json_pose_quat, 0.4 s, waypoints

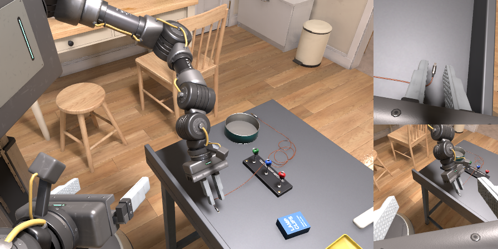R 436 -217 387, 7 89 -45, 97 4 24, 110. L 587 44 44, 41 -45 -79, -73 -68 0, 22. Camera 616 -482 778, -15 73 -67, 98 21 0
{"right": {"position": [0.436, -0.217, 0.387], "rotation": [0.302, -0.543, -0.654, -0.431], "gripper": 0.110}, "left": {"position": [0.587, 0.044, 0.044], "rotation": [0.130, 0.867, -0.379, 0.296], "gripper": 0.022}}

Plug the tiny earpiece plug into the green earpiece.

{"left": {"position": [0.591, 0.037, 0.012], "rotation": [0.131, 0.866, -0.381, 0.296]}}
